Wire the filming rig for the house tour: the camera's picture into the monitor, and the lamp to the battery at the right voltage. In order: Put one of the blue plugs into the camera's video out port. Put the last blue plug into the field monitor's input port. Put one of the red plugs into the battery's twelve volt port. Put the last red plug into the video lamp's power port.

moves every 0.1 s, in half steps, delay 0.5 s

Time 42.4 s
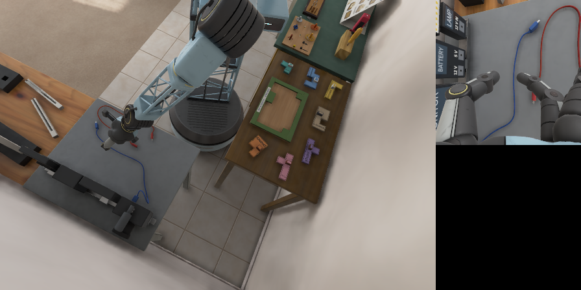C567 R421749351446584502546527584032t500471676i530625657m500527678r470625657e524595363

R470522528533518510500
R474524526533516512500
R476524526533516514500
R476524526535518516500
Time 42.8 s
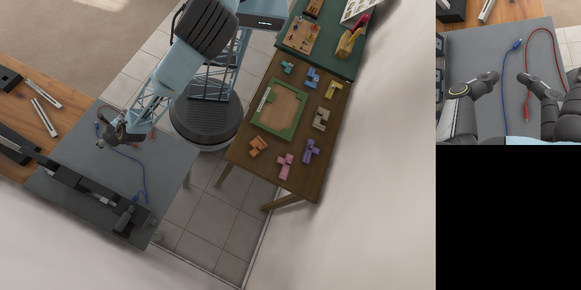C567 R414753358445578530557508582032t500471676i530625657m500527678r470625657e510599364

R476524524533518516500
R481522521529516514500
R485518517523512514500
R491512511515508509500
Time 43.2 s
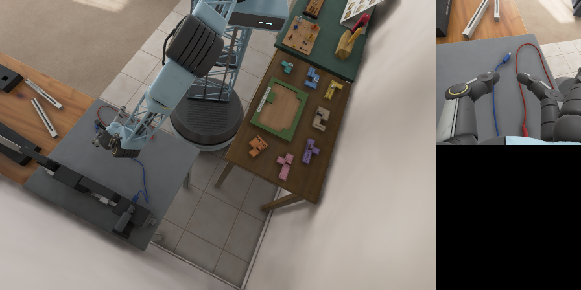C567 R409757364446565553566494575032t500471676i530625657m500527678r470625657e504615362

R496506506508504507500
hold
hold
hold
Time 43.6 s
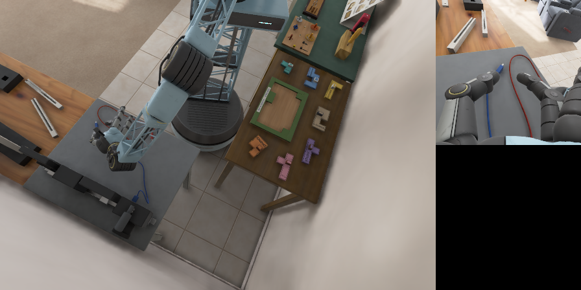C567 R405761369448548570575486565032t500471676i530625657m500527678r470625657e500636363

R496502502
R488504501500502500500
R468516504498504498500
R451526507498504498500
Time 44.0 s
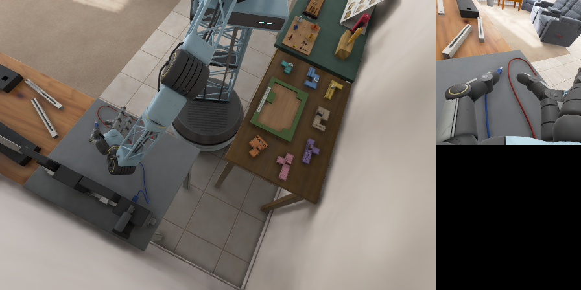C567 R404762371448541576578485561032t500471676i530625657m500527678r470625657e498645364

R453536513498504498500
R471540514
R489530509
R496516506
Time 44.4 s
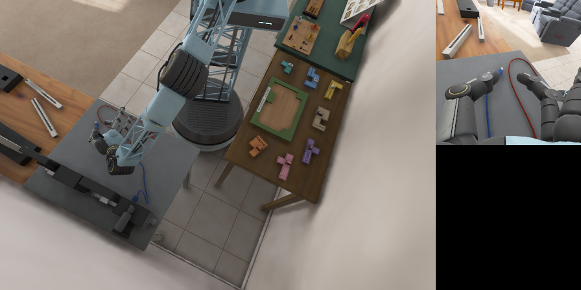C567 R402763371449540576578485560032t500471676i530625657m500527678r470625657e498646364

R498504500
hold
hold
hold
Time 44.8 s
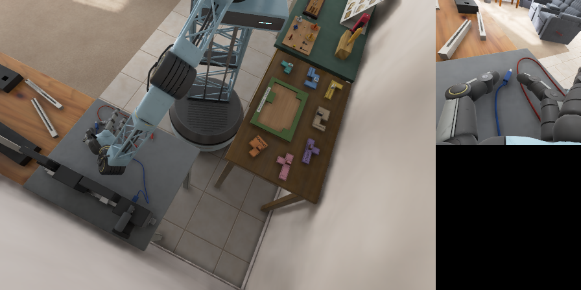C567 R395770373452542577580485559032t500471676i530625657m500527678r470625657e489654369

R502502500
R502506500
R502510500
R500510500
R500512500
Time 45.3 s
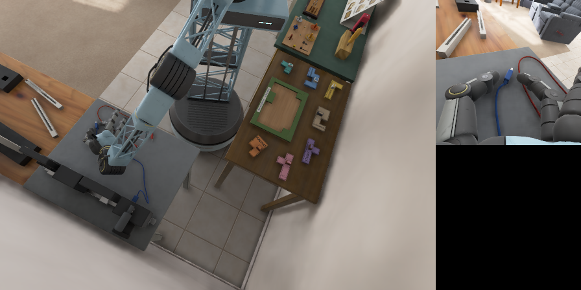C567 R394771373451542577579485559032t500471676i530625657m500527678r470625657e489656370

R500512498
R500500500
R502498500t500499501
hold
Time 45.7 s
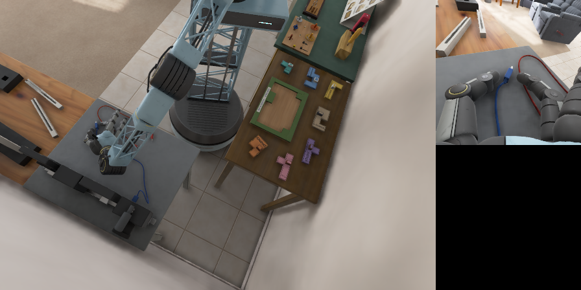C567 R395772373451542577579485559032t500471676i530625657m500527678r470625657e489657370

hold
hold
hold
Rt500503500m500498500
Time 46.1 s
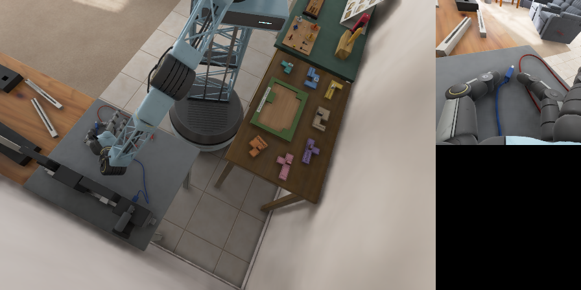C567 R395773373451542577580485559031t500472675i530625657m500527678r470625657e488659371

Rt500506500m500495500
hold
Rt500506500m500495500
Rt500506500m500495500
Rt500505500m500495500
Rt500505500m500495500
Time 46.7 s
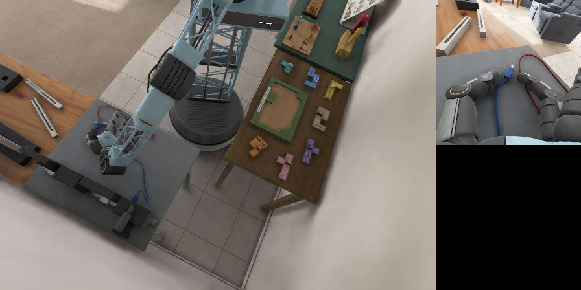C567 R395773373451542576579485559030t500472676i530625657m500526678r470625657e488658370

Rt500505500m500495500
Rt500505500m500495500
Rt500501500m500498500
Rt500507497i500499501m500489495r500498502
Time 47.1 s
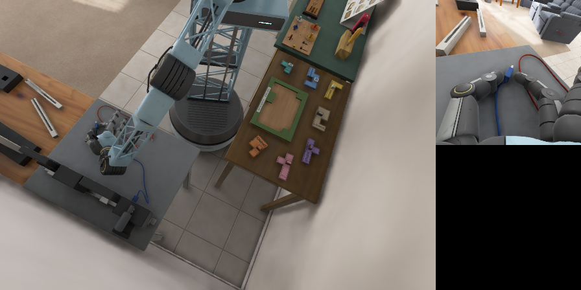C567 R395773373451542577579485559017t500479676i530625657m500520678r470625657e488658370

Rt500516492i500495504m500475487r500493506
Rt500525487i500492506m500463479
Rt500525487i500493506m500464479r500493506
Ri500492506m500463479r500492506
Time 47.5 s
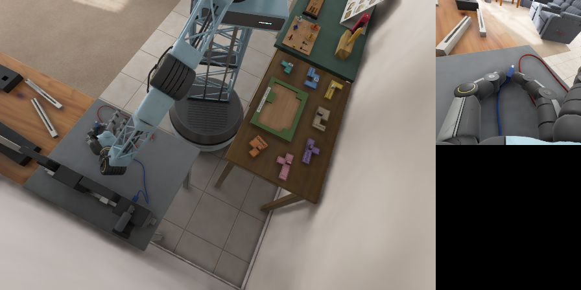C567 R395773373451542576579485559009t500483676i530625657m500516679r470625657e488658370

Ri500492506r500492506
Rt500523488i500492506r500492506
Ri500492505r500492505
Ri500492505
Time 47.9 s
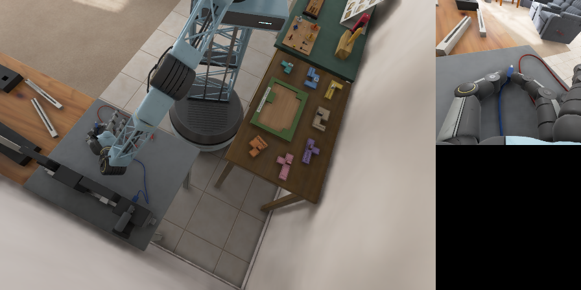C567 R395773373451542576579485559005t500486675i530619662m500514677r470619662e488658370

Rt500521490i500495503m500467482r500498501
Rt500510496i500501500m500484493
Rt500499500i500505497m500499500r500503499
Rm500501500
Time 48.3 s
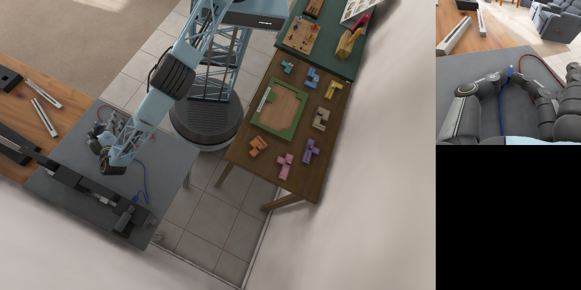C567 R395773373451542576579485559005t500486675i530611668m500514677r470611668e488658370

R500500500t500499500
Rm500500499r500500501
Rt500498499m500501499
Rt500497499m500502499r500499500
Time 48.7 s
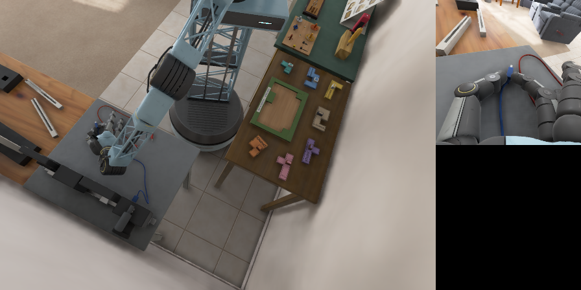C567 R395773373451542577579485559005t500486675i530605672m500514677r470608670e488658370

Rt500497500m500502500
Rt500498500r500499501
Rr500498501
R498500502m500499500r500499500
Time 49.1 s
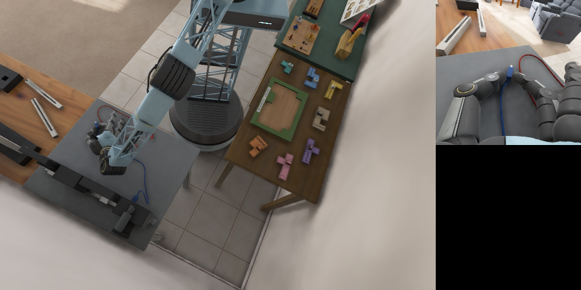C567 R395773373451542577579485559009t500484675i530609669m500517678r470610669e488658370

R498500504r500503497
R498500504r500505497
Rr500505497
R500500502
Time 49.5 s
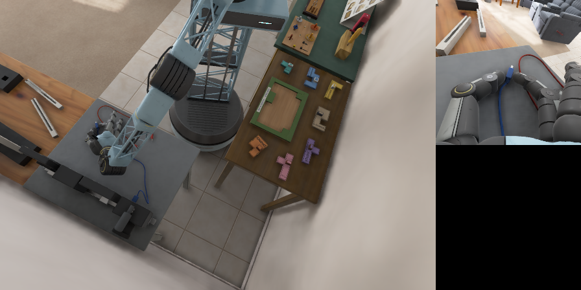C567 R395773373451542577579484559014t500481675i530610669m500518677r470607671e488658370

Rt500499500i500506496m500501500r500504497
Rt500499501i500509493
Rt500500501i500514489m500500501r500514488
Rt500503501m500497501
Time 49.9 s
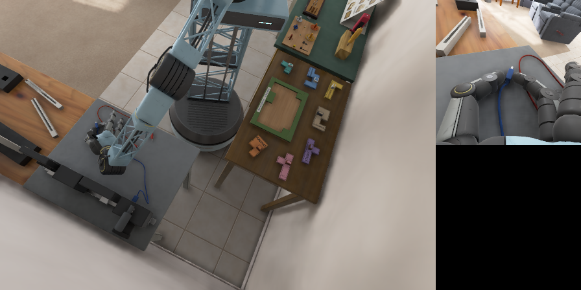C567 R394773374451542577579485559013t500481675i530610669m500518677r470611668e488658370

hold
Rt500504500m500495500
Rt500505500m500494500
Rt500506497i500499500m500489495r500505496
